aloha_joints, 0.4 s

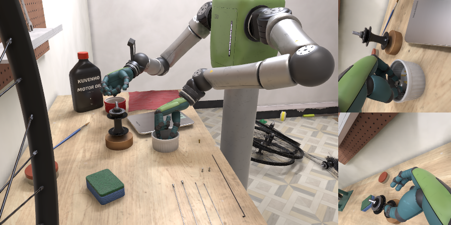R joints 37 26 -52 108 20 -40 115, 567 68 154, 17 96 -24, 96 -21 -16, 42, tips 15 18 124, 24 75 125, 6 75 125, -10 40 66, -21 39 59. L joints 72 67 -102 132 14 -68 52, 460 268 38, 26 40 -88, -89 44 -6, 4, tips 16 -33 125, 16 -61 126, 7 -44 67, -10 -41 60, -22 -41 54. Camera 743 1043 469, -33 -86 -38, -93 36 0
[1.261, 1.162, -1.789, 2.310, 0.242, -1.186, 0.915, 0.04, 0.016, -0.033, 0.125, 0.016, -0.061, 0.126, 0.007, -0.044, 0.067, -0.010, -0.041, 0.060, -0.022, -0.041, 0.054, 0.643, 0.445, -0.900, 1.893, 0.358, -0.694, 2.000, 0.44, 0.015, 0.018, 0.124, 0.024, 0.075, 0.125, 0.006, 0.075, 0.125, -0.010, 0.040, 0.066, -0.021, 0.039, 0.059]

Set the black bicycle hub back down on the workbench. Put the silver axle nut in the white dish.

[1.237, 1.156, -1.795, 2.289, 0.212, -1.170, 0.927, 0.00, 0.016, -0.038, 0.123, 0.016, -0.056, 0.124, 0.007, -0.044, 0.067, -0.010, -0.041, 0.060, -0.021, -0.041, 0.053, 0.643, 0.445, -0.900, 1.893, 0.358, -0.694, 2.000, 0.44, 0.015, 0.018, 0.124, 0.024, 0.076, 0.125, 0.006, 0.075, 0.125, -0.010, 0.041, 0.067, -0.021, 0.039, 0.059]
